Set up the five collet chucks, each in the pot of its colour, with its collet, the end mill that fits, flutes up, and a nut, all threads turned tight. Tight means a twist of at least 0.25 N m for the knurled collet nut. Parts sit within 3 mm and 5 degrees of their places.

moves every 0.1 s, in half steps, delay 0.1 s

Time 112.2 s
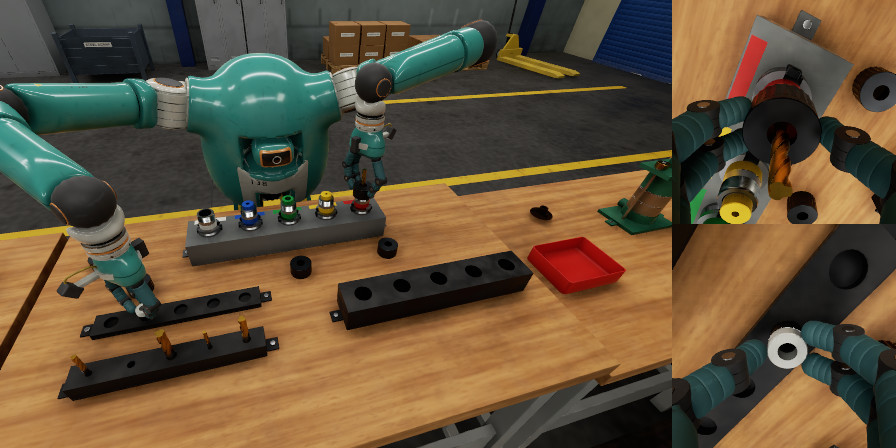C538 R419624343501600500416501554020t500481645i512518647m488518647e360553387 L522603415499600499555500416038t500527645i512473646m488473646e583534459

Rt500501500i500499500m500499500 L497500501498606499500
Rt500505497i500496498m500497498 L497500501499608497500
Rt500510496i500493497m500494497 L497502501501606498500e500504496
Rt500512495i500490497m500491497 L497500501500606500500
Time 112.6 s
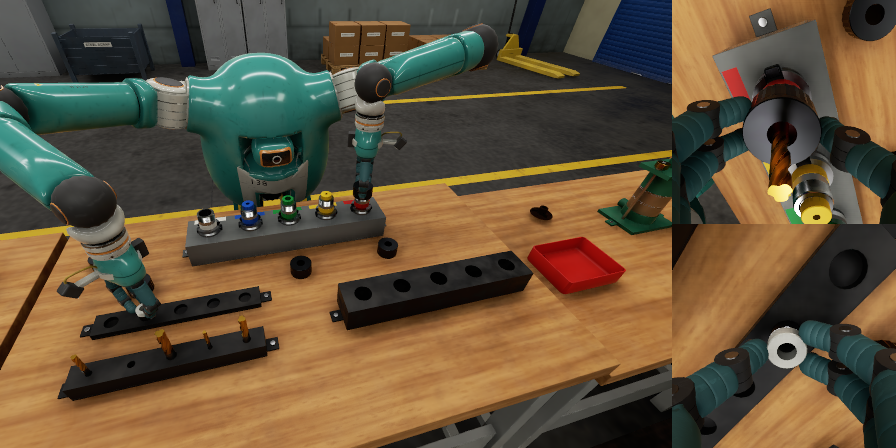C538 R419624343500600500416500554018t500482646i512517647m488517647e360553387 L522604415499600499480499402038t500527645i512473646m488473646e584536458

R500496500i500491497 L499500502500606500500
R500482500 L499500502498606499500e501510496
R501466503 L499500502498608499500
R506456517 L499500502500608500500e503506499
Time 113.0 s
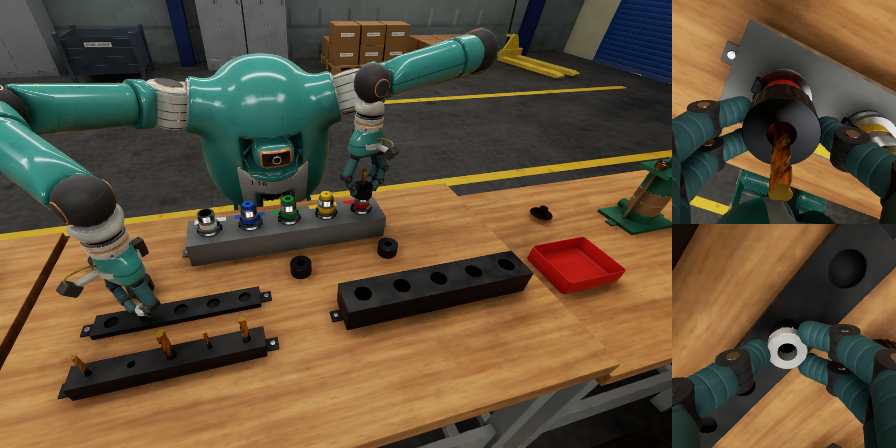C538 R419623343500600500416500554016t500483645i512517647m488516646e360553388 L522604416499600499415499447038t500527645i512473646m488473646e584537457

R514454535 L499500502501606498500
R522448553 L499500502501606498500
R525444569 L499500502500606500500e502506501
R528440577 L500500500500606500500
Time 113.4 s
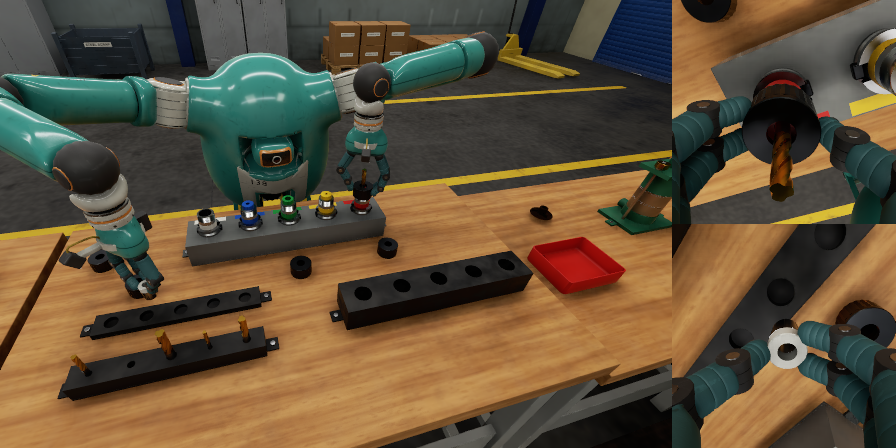C538 R422611352501600500416501554016t500483645i512517647m488516646e358547391 L522604416499600499406500534038t500527645i512473646m488473646e585540457

R531444582 L500500500500606500500
R533446583 L500500500501608498500e503508497
R533448583 L502500501501606498500
R532450585e512466507 L500500500500606500500
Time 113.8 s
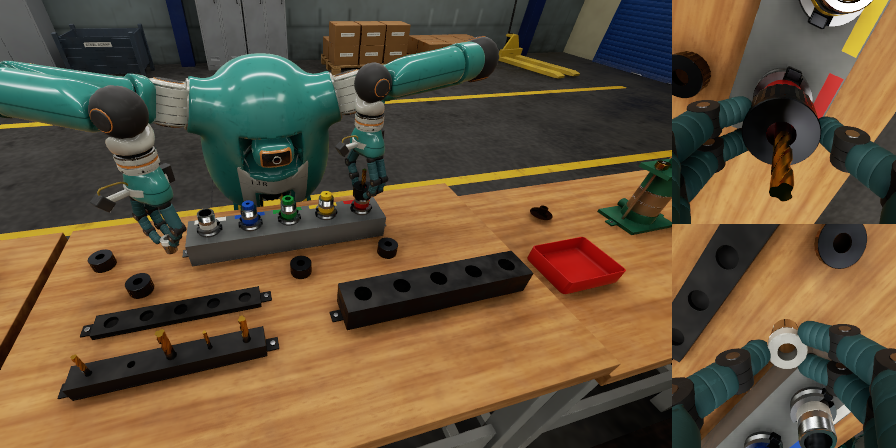C538 R428600368501600499416501554016t500483645i512517647m488516646e357543393 L522604416499600499451500587038t500527645i512473646m488473646e586541456

R534456586e515464506 L500500500500608500500
R530468578502502501500 L500500500498606499500
R526482568 L501500498501606498500e503504499
R518498548 L501500498501608498500
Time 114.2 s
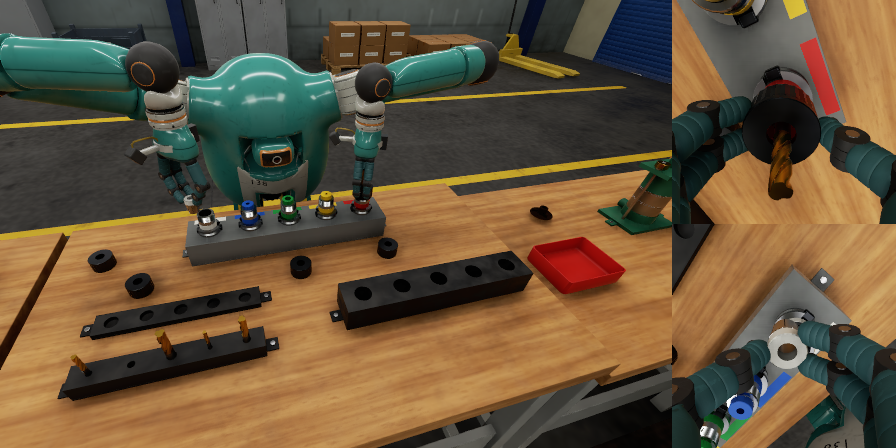C538 R435591386500600499416501554016t500483645i512517647m488516646e361536394 L522604416499600499528502596038t500527645i512473646m488473646e586543456

R509512527 L500500500500600500500
R505512510 L500500500500562500500
hold
R500500500
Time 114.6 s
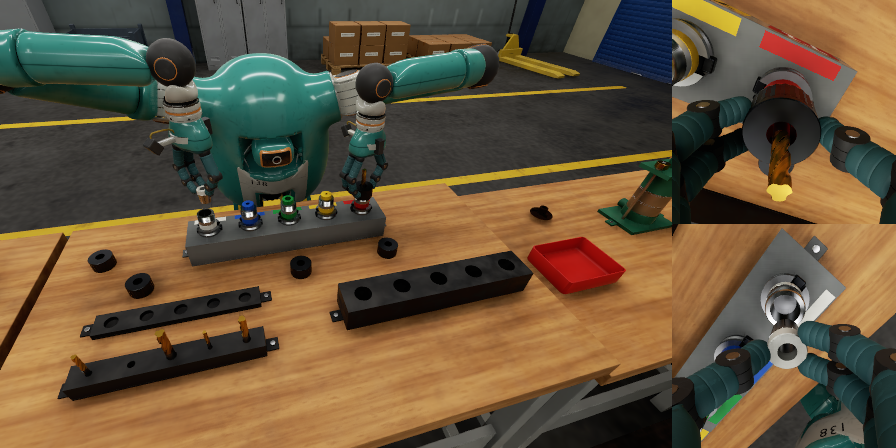C538 R438592394500600500416500554016t500483645i512517647m488516646e363535393 L523604416499600499583501556038t500527645i512473646m488473646e587545456

hold
R498502499
R494514493
R490526488
R491528490
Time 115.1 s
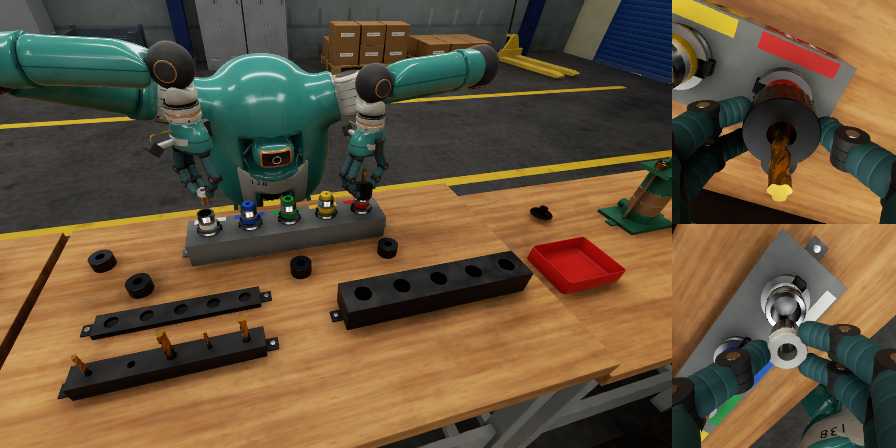C538 R438593393500600500416500555016t500483645i512517647m488516646e363536393 L523604416499600499583501556038t500527645i512473646m488473646e587545456

R497526497
R500524500
R500522500
R500520500
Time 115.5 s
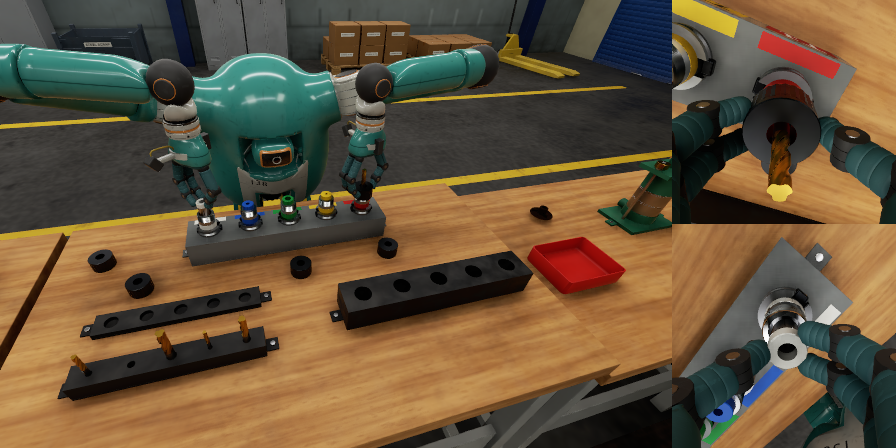C538 R437599392500600500416500555016t500483645i512517647m488516646e362539392 L523604416499600499583501556038t500527645i512473646m488473646e587545456

R500518500
R500510500
hold
hold
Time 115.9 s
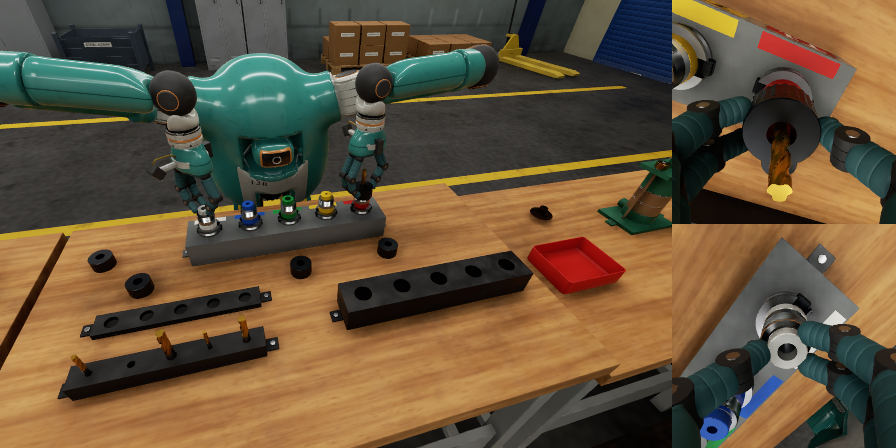C538 R437603391500600500416500555016t500483645i512517647m488516646e362540391 L523604416499600499583501556038t500527645i512473646m488473646e587545456

Rt500505498i500495498m500496498 L500500500500498500500t500485496i500513497m500513497
Rt500501500i500499500m500499500 Lt500501500i500501500m500501500
Rt500499500i500502500m500502500 L500500500500498500500t500501500i500499500m500499500
Rt500498500i500503500m500503500 L500500500500492500500t500502500i500497500m500497500
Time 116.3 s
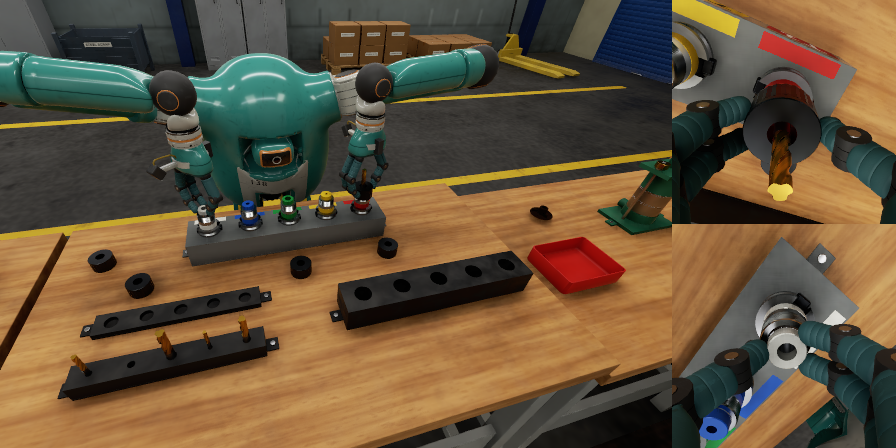C538 R437603391500600500416500555019t500482646i512518647m488517647e362540391 L522604416499600499582501557041t500530645i512471647m488471647e587545456

Rt500497500i500504500m500504500 L500500500500458500500t500503500i500497500m500496500
R500498500t500496500i500504500m500504500 L499500502500422500500t500505500i500495500m500494500e497488503
R500490500 L499500502499404502500t500505500
R500480500 L498500499499398502500m500497500
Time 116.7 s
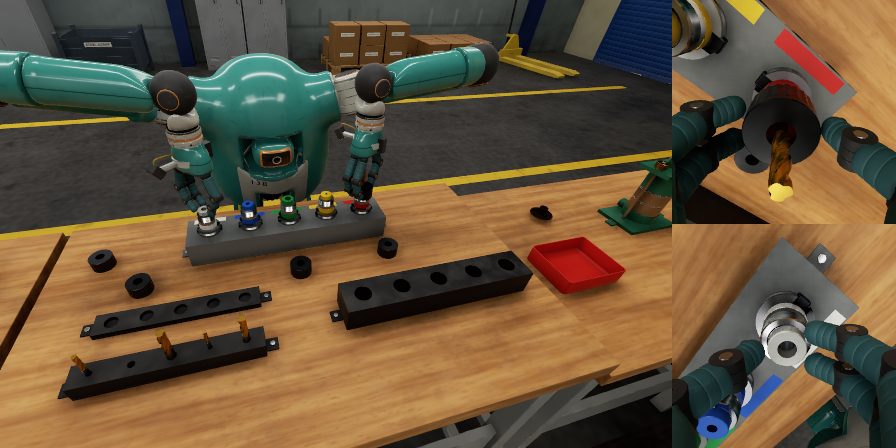C538 R437602391500600500416500555026t500478645i512521647m488521647e362540391 L522604416499600499553501585049t500533645i512467646m488467647e586544456

R500478496t500499500 L500500500500396500500e497490501
R501482487t500499500 L500500500500396500500i500499500
R502486479 L497500501499398502500
R503488471 L497500501499398502500e495490502
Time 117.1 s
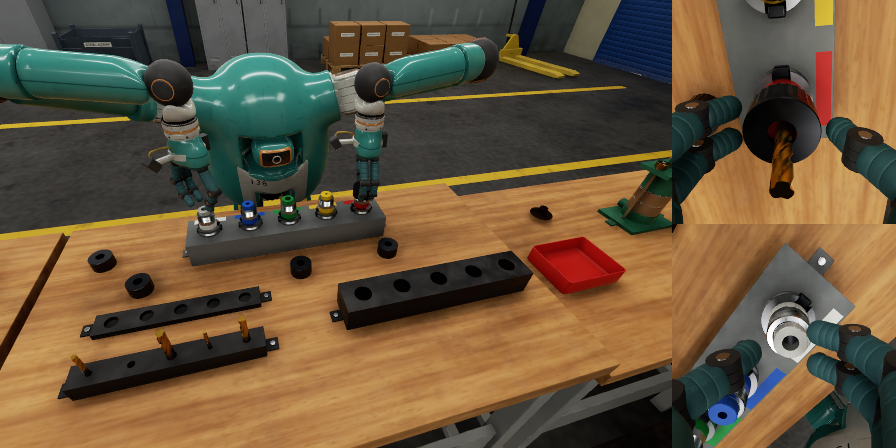C538 R437598390500600500416500555029t500477646i512522647m488522647e362539392 L522604416499600499477501597053t500536645i512466646m488465647e586542456

R502490460e503498499 L500500500500398500500
R504492450e503498497 L500500500500398500500
R504494444 L498500499499396502500
R503496441 L499500497499396502500
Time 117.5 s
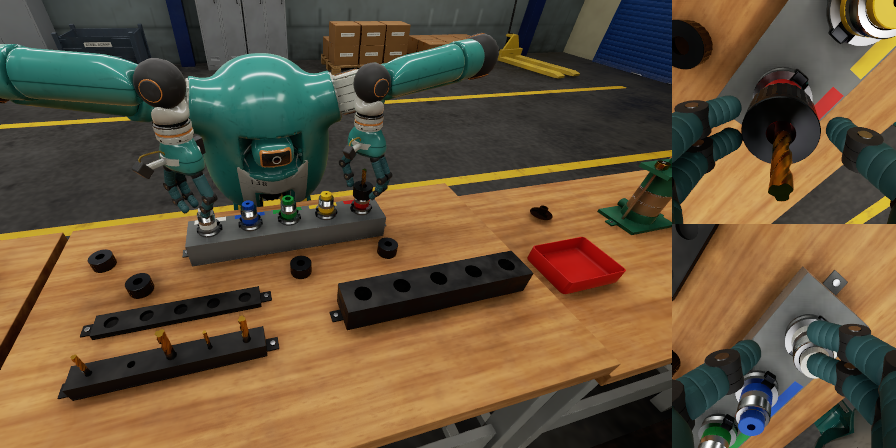C538 R437596380501600500416500554029t500477646i512522647m488522647e363538391 L522604416499600499415500553053t500536645i512465646m488465647e585540457

R504498439 L499500497499398502500e497490503
R503498435 L498500499500398500500
R503498435498500499500 L500498500500396500500
R505500438 L501500498499396502500e497492503
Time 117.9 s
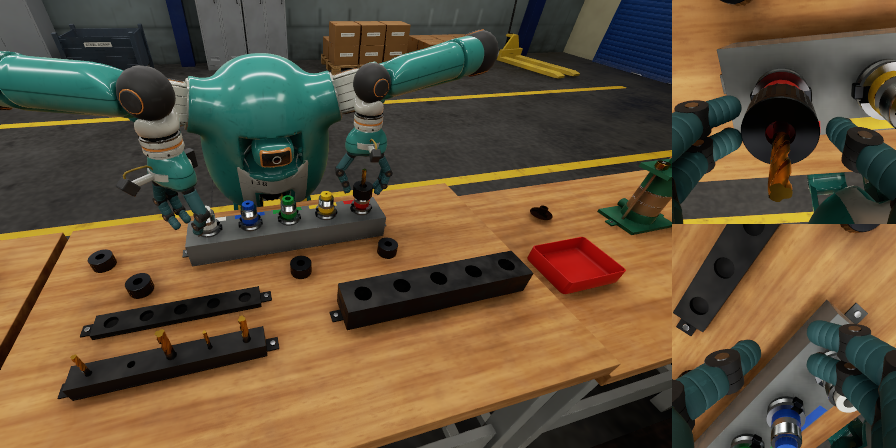C538 R438595366500600501416500555029t500476646i512522647m488522647e366540388 L522604416499600499402499478053t500536645i512465646m488465647e584538457

R505500438 L501500498499398502500
R503502437 L500500500499398502500
R503504437 L500500500500398500500e497488503
R503502435 L501500498500396500500
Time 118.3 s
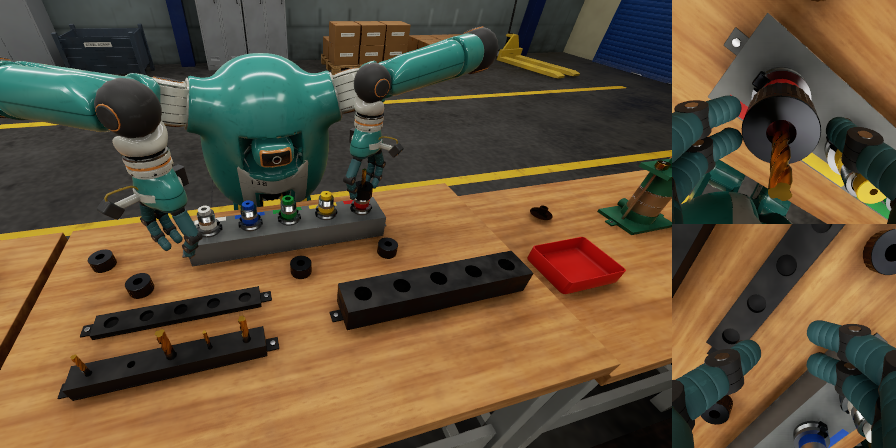C538 R439596352501600501416500554029t500476646i512522647m488522647e371542385 L522604416499600499446498416053t500536645i512465646m488465647e584537458

R503502437 L501498498499398502500
R505506438e533504487 L502500501499398502500e498492506
R506506438 L502500501499398502500
R504506439 L500500500499398502500
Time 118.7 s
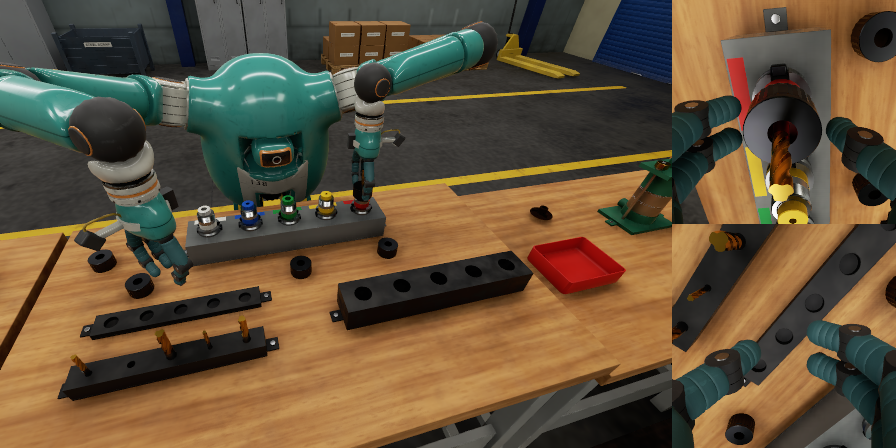C538 R440596337501600500416500554029t500476646i512522647m488522647e380544381 L522604415499600498531499405053t500536645i512465646m488465647e583534459

R502510443 L502500501502396501500e496488505
R502510449 L502500501502396501500
R502512460 L500498500499396502500
R503512469 L500500500499398502500
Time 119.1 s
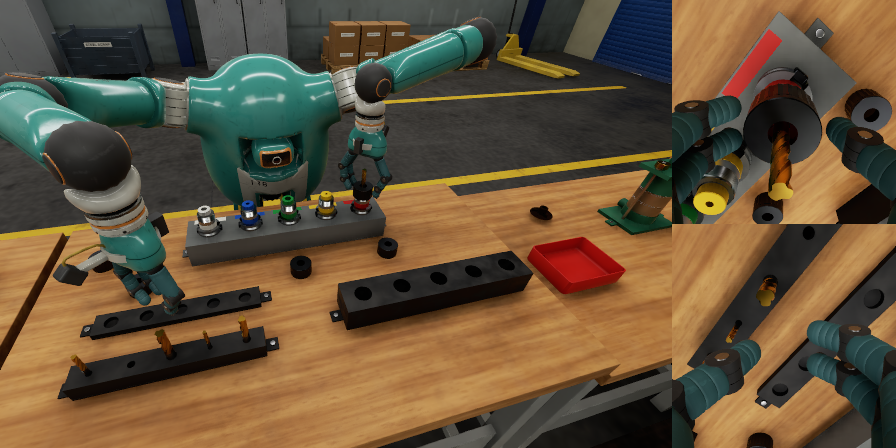C538 R441599326501600500416501554029t500476646i512522647m488522647e386547378 L522604415499600499584500446053t500536645i512465646m488465647e583533459

R503514475 L502500501500398500500e496486505
R500512483 L502500501500404500500
R499508491 L499500502500440500500
hold
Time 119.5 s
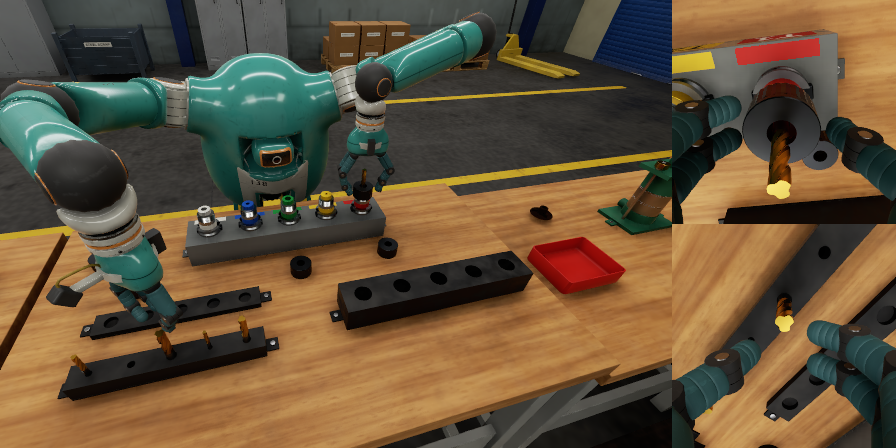C538 R441601322501600500416501554029t500476646i512522647m488522647e391549377 L523604416499600499598501517053t500536645i512465646m488465647e582530460

L500500500500498500500
hold
R500502500t500504500i500496500m500496500
R500520500500496500500t500503499i500497499m500498499
R500542500500492500500t500503500i500497500m500497500
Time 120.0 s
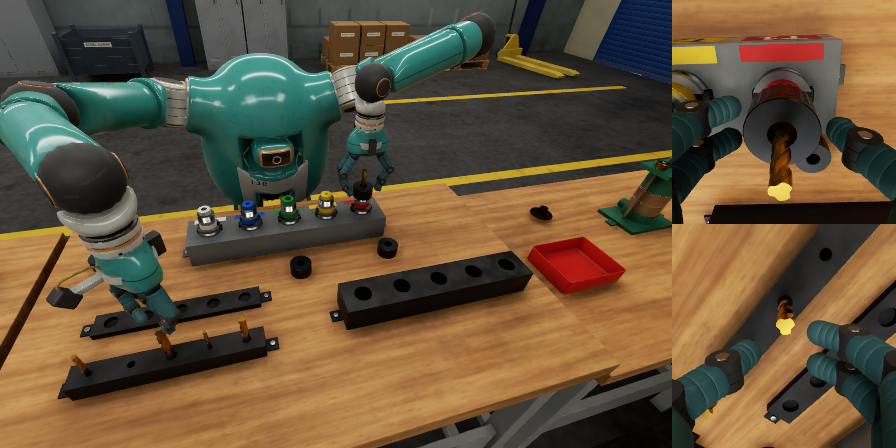C538 R441602322501600500416501554028t500477646i512522647m488522647e390549377 L523604416499600499598501518053t500536645i512465646m488465647e582530460

R500554500500492500500t500504499i500497499m500497499
R500554500500492500500t500501500i500499500m500499500
R500550500500492500500t500503499i500497499m500498499
R500540500500494500500t500499501i500500501m500500501
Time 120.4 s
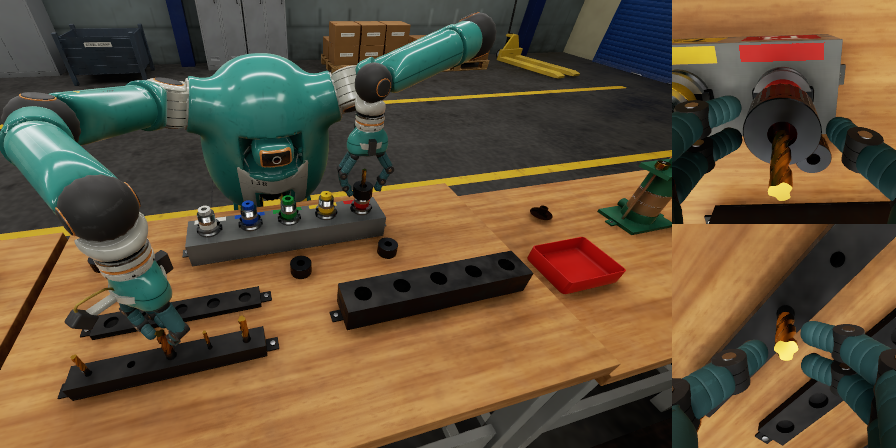C538 R441612322501600500413501549020t500481645i512518646m488518646e389554376 L522604416499600499598501518053t500536645i512465646m488465647e582530460

R500522500
hold
hold
hold
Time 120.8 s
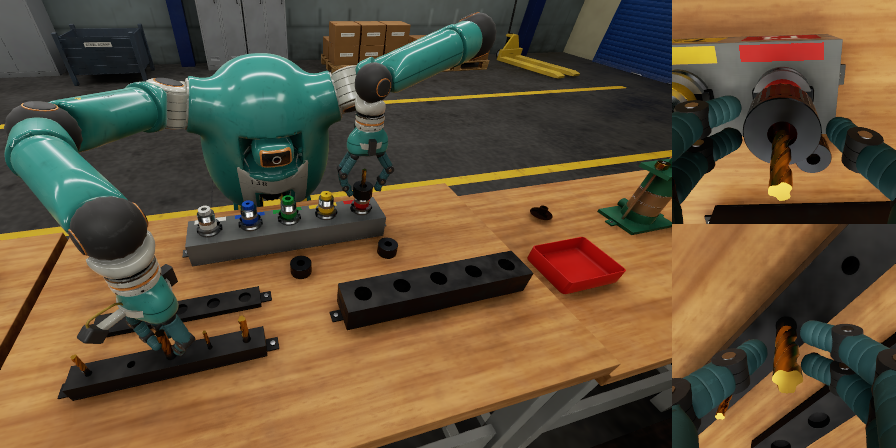C538 R441618322501600500412501547021t500480646i512519647m488519647e389556375 L523604416499600499598501518053t500536645i512465646m488465647e582530460

Rt500506500i500494500m500494500 Lt500495500i500505500m500505500
L500500500500504500500
R500500500t500506500i500494500m500494500 Li500505500m500505500
Rt500506500i500493500m500494500 Lt500496500i500505500m500505500
Rt500506500i500498500m500494500 Lt500496500i500505500m500505500
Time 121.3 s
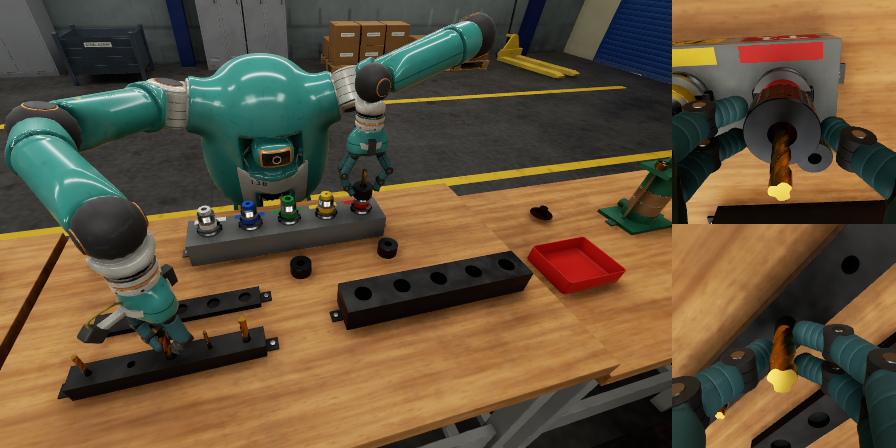C538 R441618322501600500412501547010t500486646i512513647m488513647e389556375 L523604416499600499599501516044t500531645i512470647m488470647e582531460

Rt500500499i500499499m500494500 L500500500500506500500t500496500i500505500m500506500
Rt500502499i500496498 L500500500500540500500t500495499i500504499m500505499
Rt500506497i500491497m500497498 L501500498500578500500t500483495i500513496m500513496
Rt500512496i500489497m500495497 L501500498500598500500t500473489i500521493m500521492e501508496
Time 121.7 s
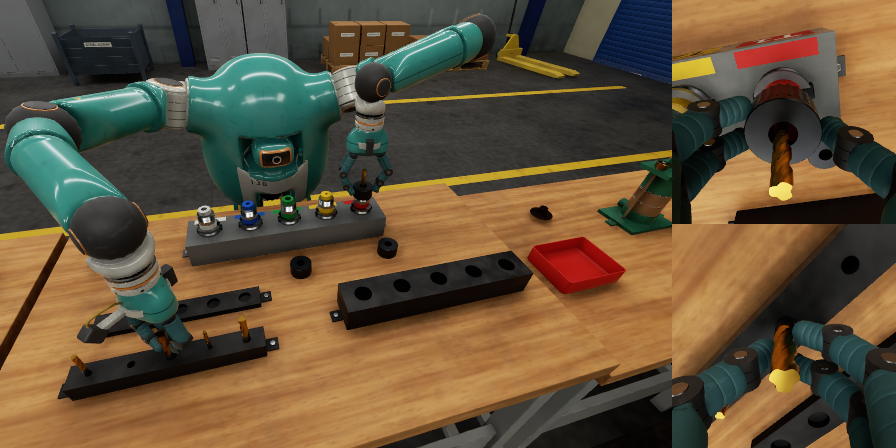C538 R441618322501600500412501547005t500488646i512513647m488507647e389556375 L522603416499600499600501495040t500530645i512472647m488473647e582531460

Rt500514494i500487495m500493496 L499500497501602498500t500471488i500522493m500522492
Ri500486495 L498500499501602498500t500470488i500523492m500524492
Rt500511495i500485494m500497498 L498500499500604500500e503506499
Rm500499499 L498500499500604500500
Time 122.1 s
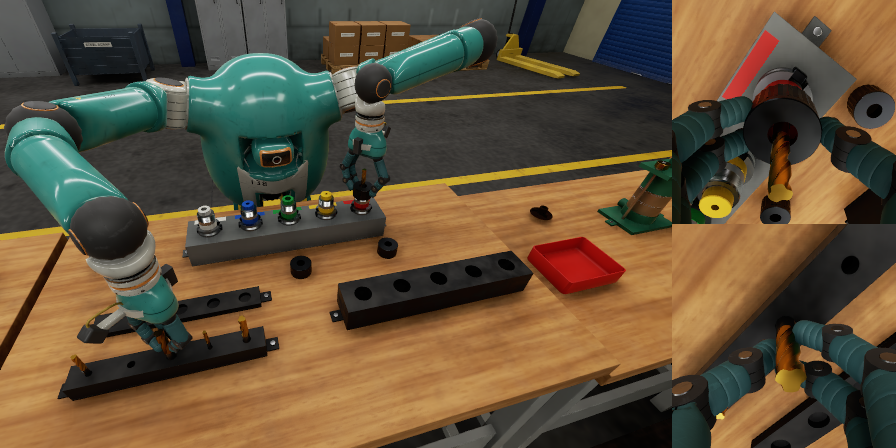C538 R441618322501600500412500547000t500491645i512514648m488501644e389556375 L522604415499600499568500427037t500528645i512473646m488474646e583533459

R499496502 L498498499498604499500
R500480500 L498500499498604499500
R502460501 L498500499501602498500e500504494
R504452506 L498500499501602498500
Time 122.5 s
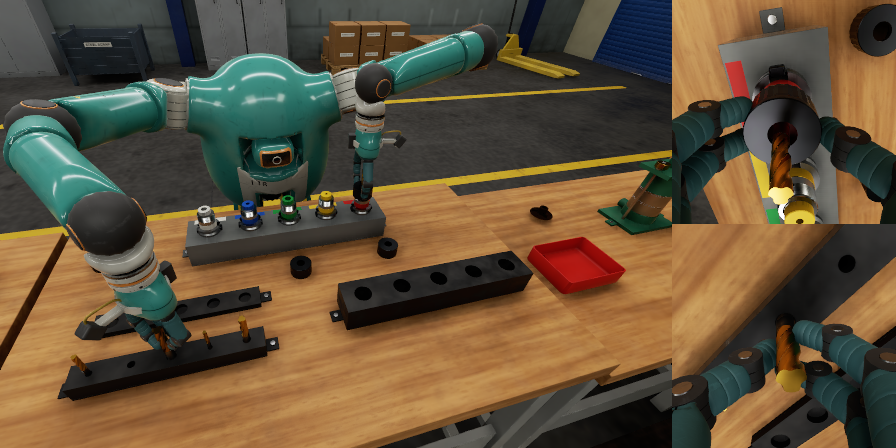C538 R441615322500600500412500547000t500491645i512514648m488501643e389556375 L522604415499600499496499400037t500528645i512473646m488473646e584536458

R505454515 L497500501498604499500
R518460537500498500500 L497500501498604499500e503506499
R528462560 L497500501501604498500
R537464578501500503500 L497500501501604498500
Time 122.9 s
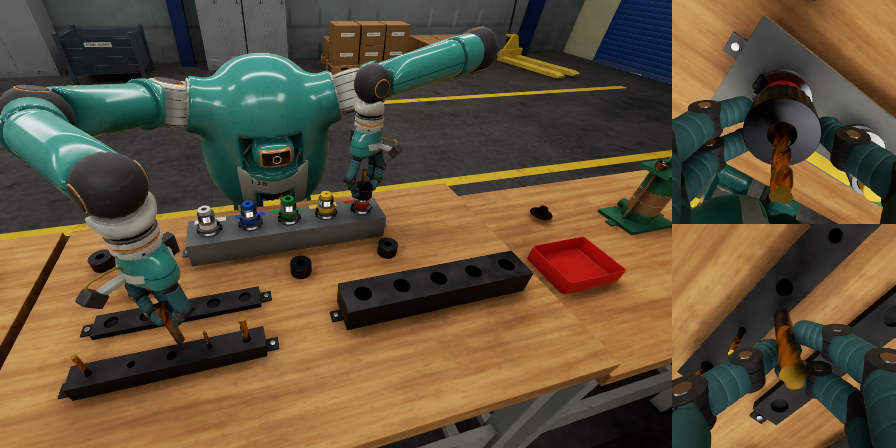C538 R444605328501600500411501546000t500491645i512514648m488501643e388551377 L522604415499600499427499432037t500528645i512473646m488473646e584537458

R541464588500500504500e496464511 L499500502500604500500e502506501
R544464592e502464511 L499500502500602500500
R543464594501500503500e505470510 L499500502500602500500
R543466594501500503500e512472509 L499500502500604500500
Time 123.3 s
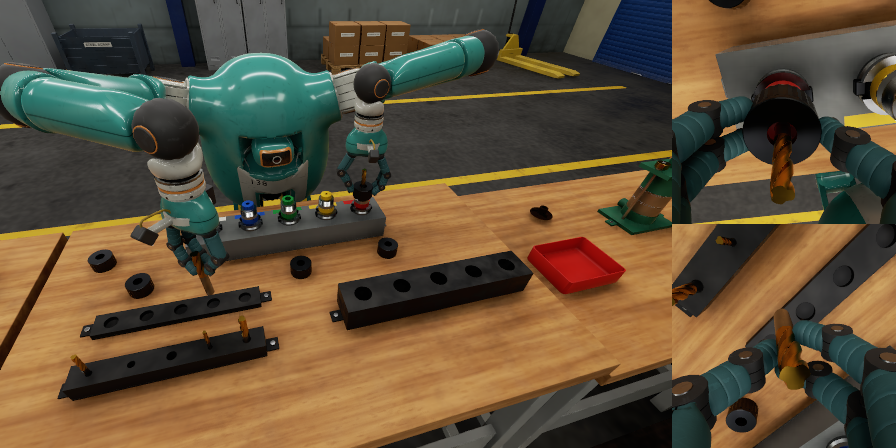C538 R453597347498600499411499546000t500491645i512514648m488501643e387543379 L522604416499600499400499503037t500528645i512473646m488473646e584538457

R545468594e521470508 L499500502501604498500
R545468594501500503500e524468509 L499500502501604498500
R545470594501500503500 L499500502500602500500
R545472594501498503500 L502500501500602500500
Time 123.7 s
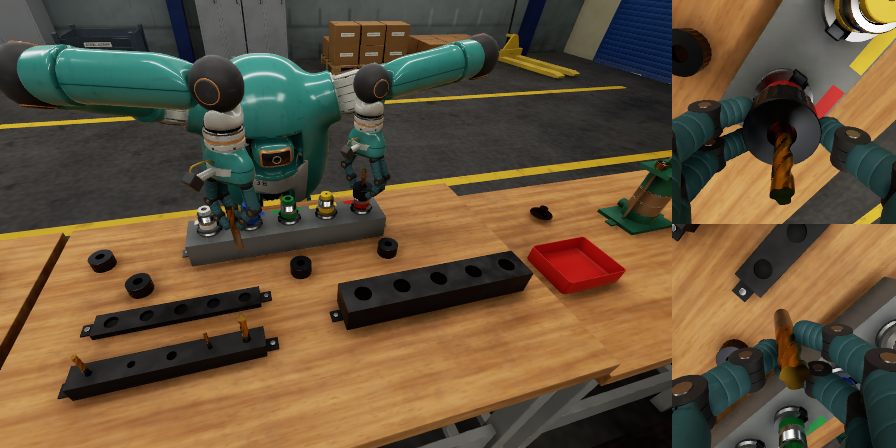C538 R463590368496600499411497546000t500491645i512514648m488501643e391536381 L522604416499600499432500573037t500527645i512473646m488473646e585540456

R545472594501498503500 L502500501500604500500
R545474596501500503500 L502500501501604498500e502502501
R545476596501500503500 L502500501499604497500
R543482589501500503500 L500500500498602499500
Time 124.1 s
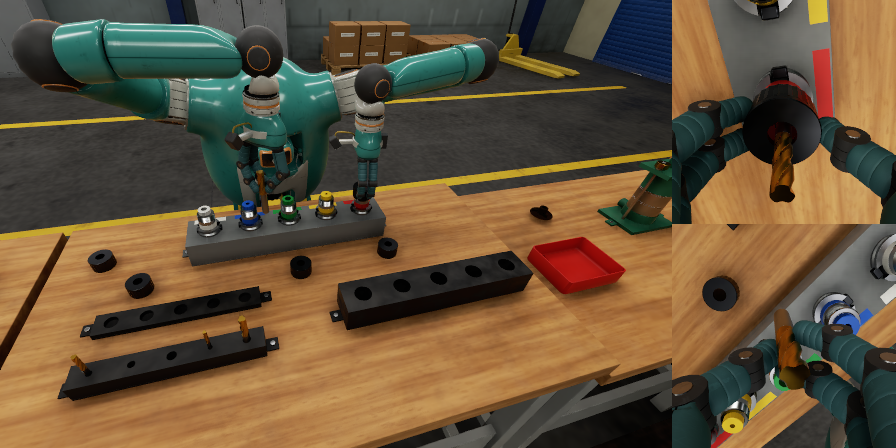C538 R473584390494600499411495546000t500491645i512514648m488501643e400530384 L522604416499600499503501600037t500528645i512473646m488473646e586542456

R540488580499500502500e552472520 L500500500500602500500
R528496556e537480516 L501500498501588498500
R513504533502500501500t500510496i500484493e521494506 L500500500501576498500
R507508520e515498501 L501500498500566500500e503514499
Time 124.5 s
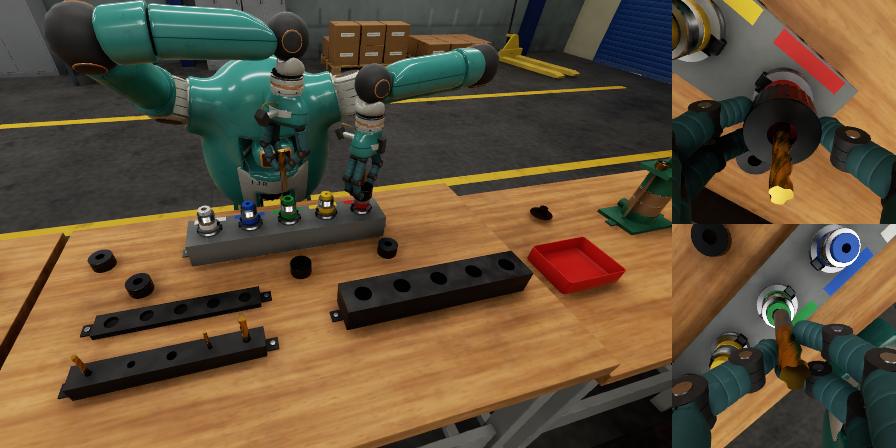C538 R480582405493600499411494545000t500491645i512514648m488501643e411524388 L522604416499600499568501574037t500528645i512473646m488473646e586544456

R506506511 L501500498500540500500
hold
L500500500500502500500
hold
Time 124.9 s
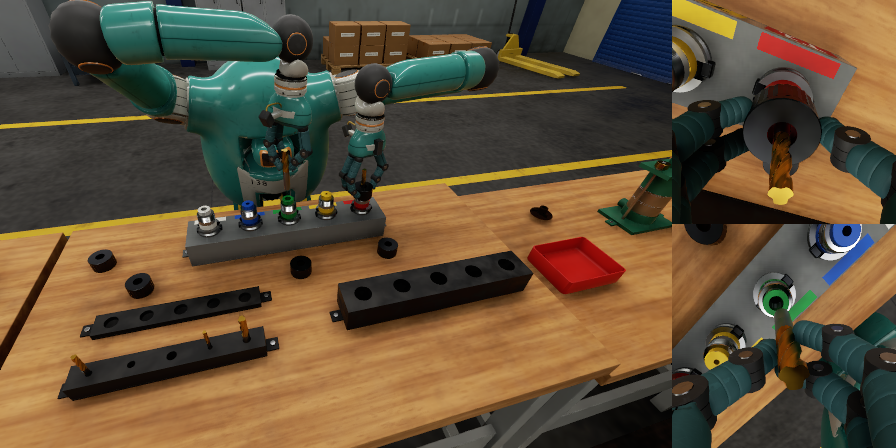C538 R481583407492600500411493545000t500491645i512513648m488501643e413524388 L522604416499600499584501555037t500528645i512473646m488473646e587546455

hold
R501506492
R500516483
R499518485
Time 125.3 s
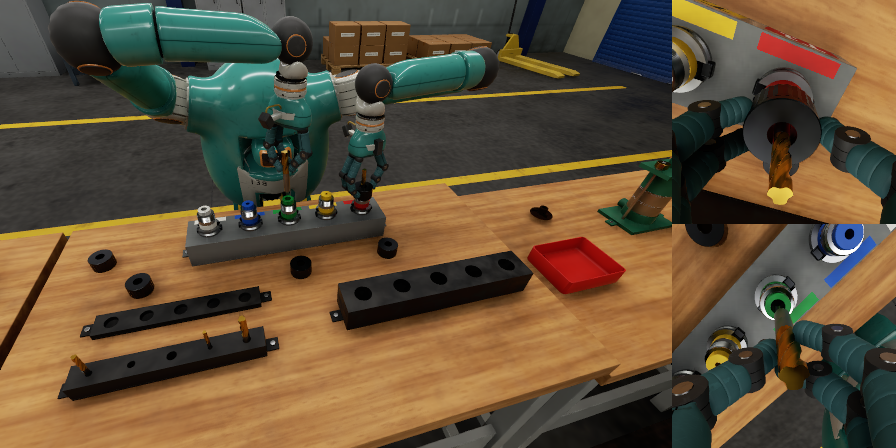C538 R481584406493600500411493545000t500491645i512513648m488501643e413525388 L522604416499600499584502555037t500528645i512473646m488473646e587546455

R500514494
R501508498
hold
R500500500
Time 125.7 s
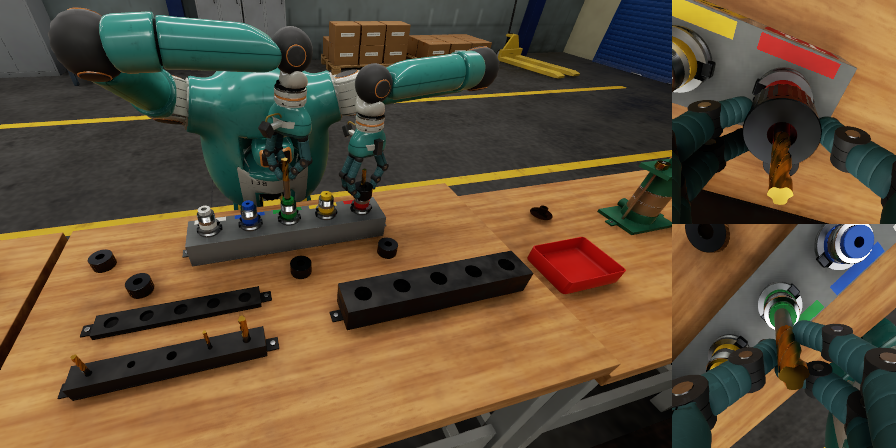C538 R481587404493600500411493545000t500491645i512513648m488501643e413527386 L522604416499600499584501555037t500528645i512473646m488473646e587546455

hold
R499500502502498501500
R500500504
R502500505502500501500
R501502503
hold
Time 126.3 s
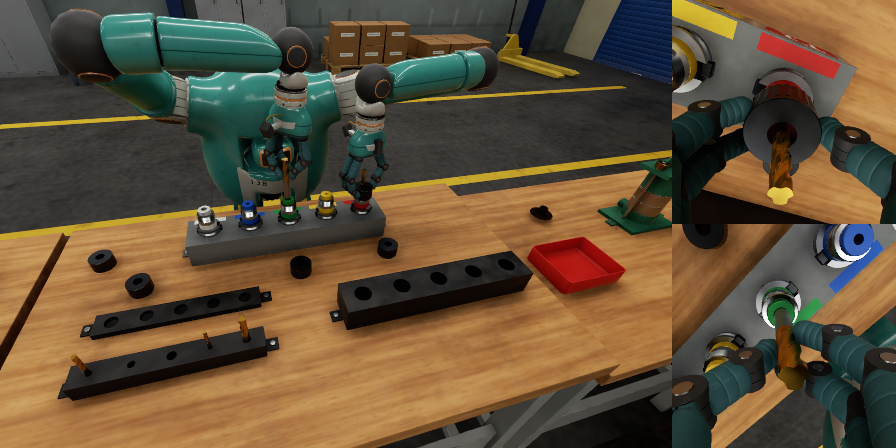C538 R481587405492600501411493545000t500491645i512513648m488501643e413527386 L522604416499600499584501555037t500528645i512473646m488473646e587546455

R500504500
R500506500
R500506500
R500506500
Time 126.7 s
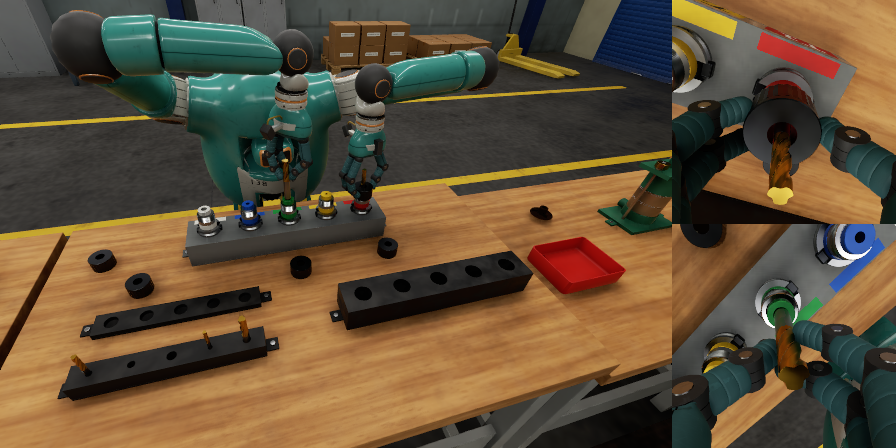C538 R481588405492600501411492545000t500491645i512513648m488501643e414527386 L522604416499600499584501555037t500528645i512473646m488473646e587546455

hold
hold
hold
R500510500
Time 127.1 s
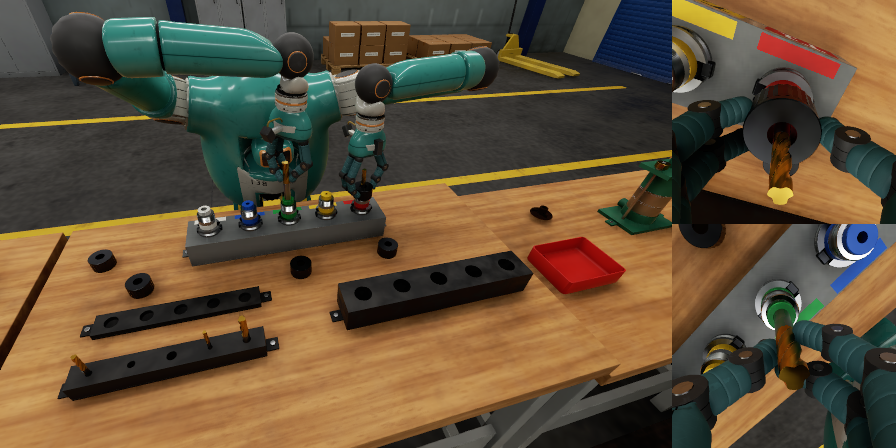C538 R481589405492600501411492545000t500491645i512513648m488501643e414528386 L522604416499600499584501555037t500528645i512473646m488473646e587546455

R499520502499502497500
R499524502
R500524500
R500520500
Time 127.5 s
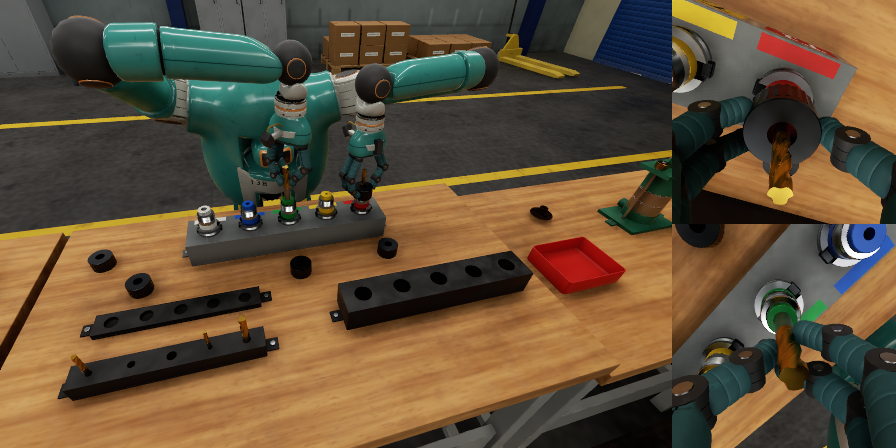C538 R481593405493600501411494546000t500491645i512513648m488501643e413529385 L522604416499600499584501555037t500528645i512473646m488473646e587546455

R500516500
hold
R500502500t500509496i500483492
hold
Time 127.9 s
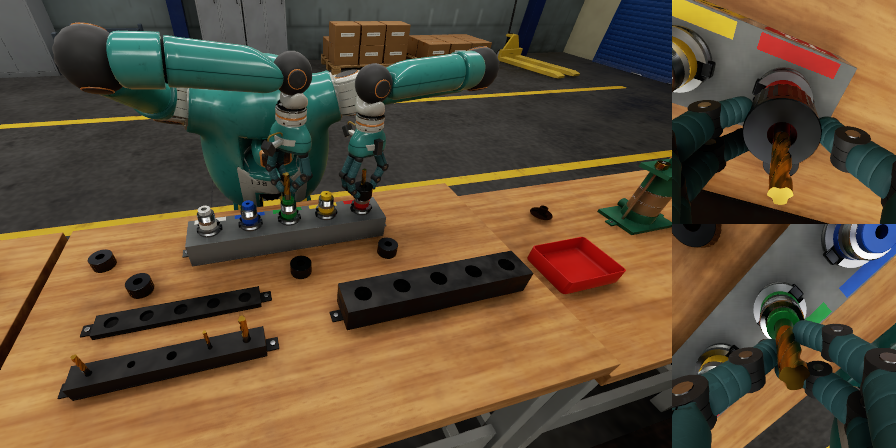C538 R481596405493600501411494546000t500491645i512513648m488501643e414531384 L522604416499600499584501555037t500528645i512473646m488473646e587546455

hold
Rt500505498i500491497 L500500500500498500500t500485496i500512497m500512497
Rt500501500i500500501m500501500 L500500500500496500500t500499500i500501500m500501500
Rt500499500i500502500m500502500 Lt500501500i500499500m500499500
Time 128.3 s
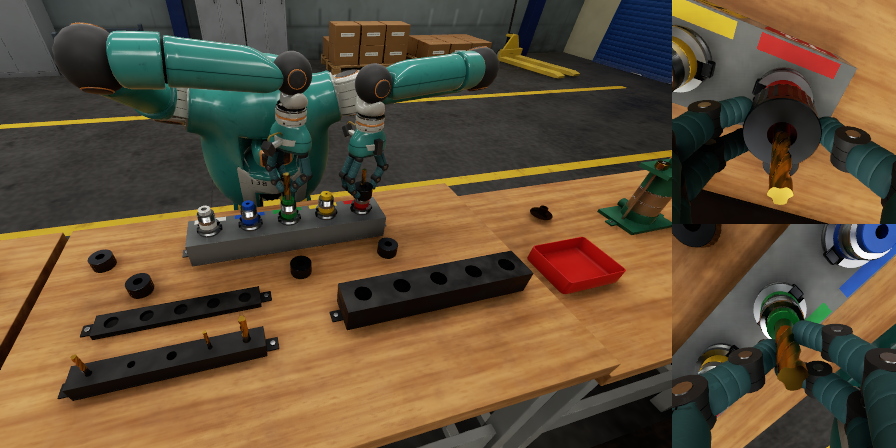C538 R481596405493600501411494546000t500490645i512513648m488501643e414531384 L522604416499600499583501555038t500528645i512473646m488473647e587546455

Rt500497499i500502499m500503500 L500500500500492500500t500502500i500498500m500498500
Rt500496499i500503499m500504500 L500502500500456500500t500503500i500497500m500497500
R500496500t500492500i500506499m500511502 L500502500500416500500t500506500i500494500m500494500
R500482500i500504499m500512502 L499500502499396502500t500506500i500494500
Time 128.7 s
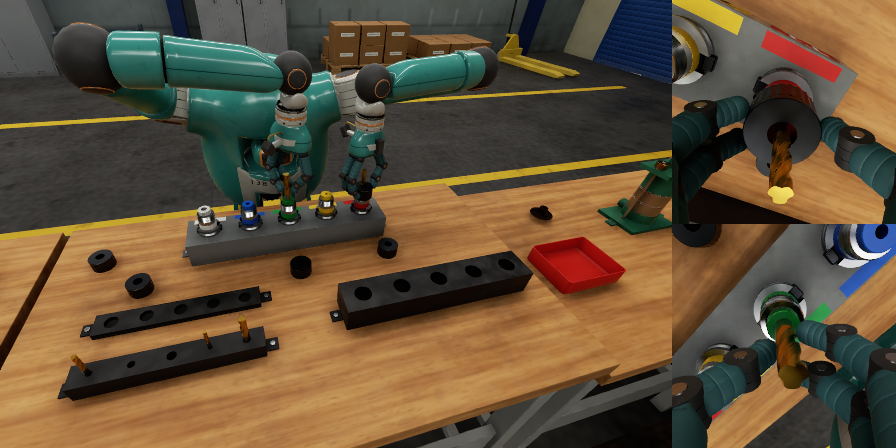C538 R481596405493600501411494546006t500487645i512516648m488504643e414531384 L522604416499600499574501567044t500531645i512470646m488470647e587546455

R501468498i500501499m500511502 L499498502499392502500t500504500i500496500
R500458500m500507502 L499500502499390502500t500501500e498488506
R500454500 L498500499499392502500
R499458491i500499500m500502501 L498500499499390502500
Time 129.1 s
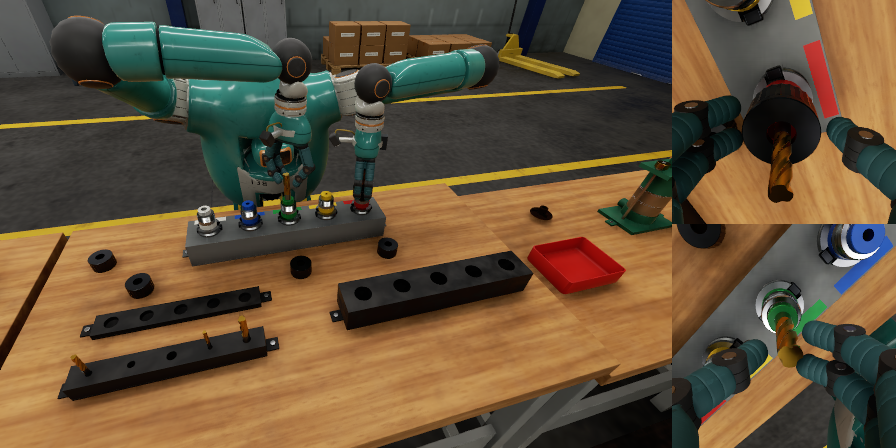C538 R481590405493600501411494546020t500481646i512520647m488516646e413528385 L522604416499600499502501600054t500536645i512465646m488465647e587545456

R498468482 L498500499502390501500e497488501
R494480470499502497500 L498500499500390500500
R493490457 L498498499500390500500
R491498441e481508493 L498500499499390502500
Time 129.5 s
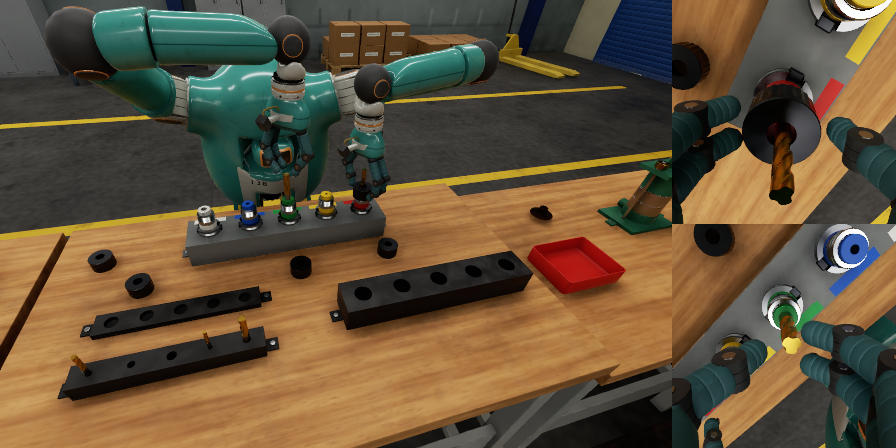C538 R480583400494600500412495546021t500481646i512519647m488518646e410527386 L522604416500600499421500561054t500536645i512465646m488465647e586542456

R490504432501500498500e478512491 L501500498499392502500
R489508423 L501500498499390502500
R486512418 L501500498500390500500e497488503
R488512418499502497500 L501500498500390500500
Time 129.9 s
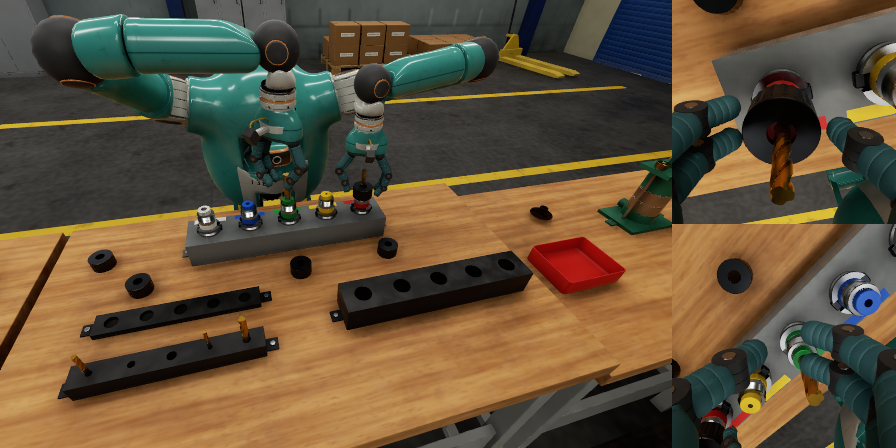C538 R478584384495600501412495546021t500481646i512519647m488518647e406531383 L522604416499600499402499482054t500536645i512465646m488465647e585540456

R488516418 L498500499499390502500
R488516418 L500500500499390502500e497492503
R488518418499500497500 L501500498500390500500
R488520420 L501500498500392500500
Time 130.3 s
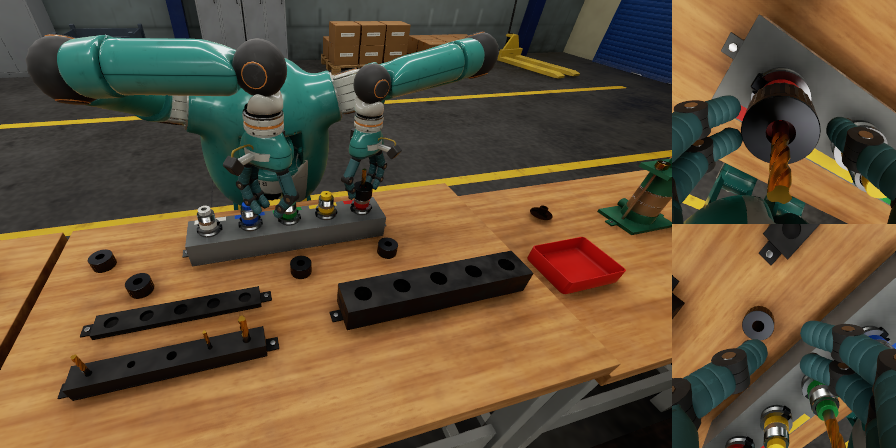C538 R476587368497600501412496547021t500481646i512519647m488518647e405535381 L522604416499600499439498421054t500536645i512465646m488465647e585539457

R486522418499502497500 L501500498499390502500e498490506
R488522420499502497500 L502498501499390502500
R489524423 L502498501499392502500
R490528426499500497500 L502500501500390500500e497490503
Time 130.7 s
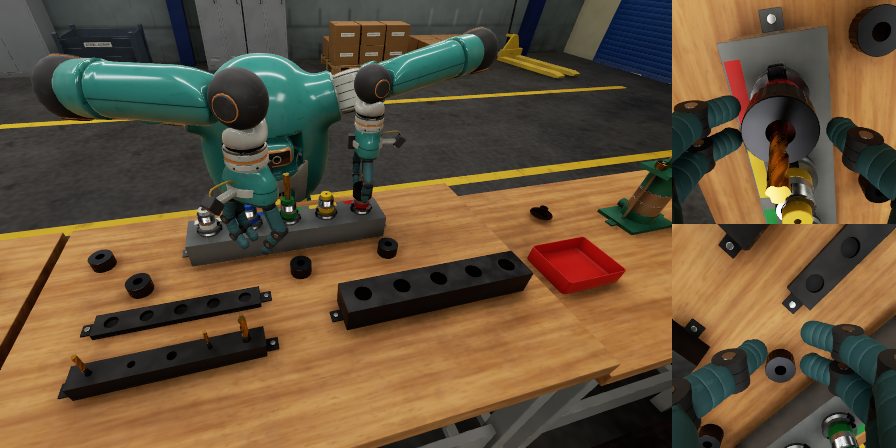C538 R473591350499600501412498548021t500481646i512519647m488518647e405540379 L522604415499600499517499401054t500536645i512465646m488465647e584537458

R491528428 L502500501502390501500
R491530439499502497500 L500500500501390503500
R491530450 L502500501499392502500e497488507
R494528466 L501500503500390500500
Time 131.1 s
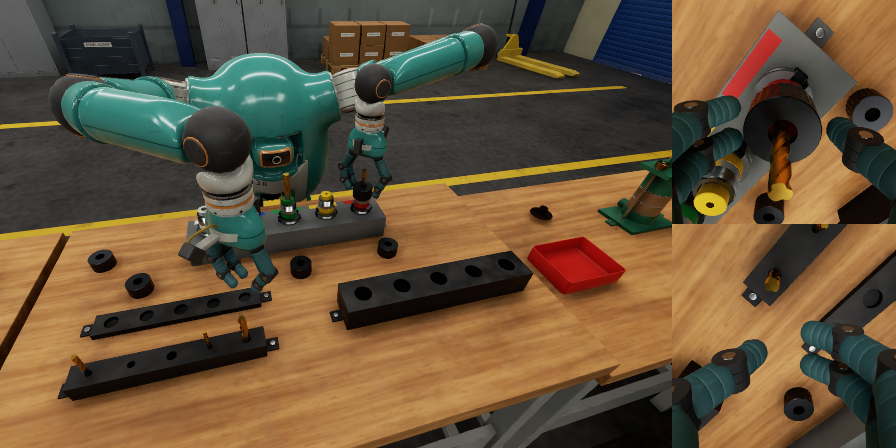C538 R471598335500600501413500549021t500481646i512519647m488518647e410546377 L522604415499600499584500446054t500536645i512465646m488465647e584535458

R496524481498500499500 L499500502500398500500
R499516491 L500500500500436500500
hold
L500500500500496500500
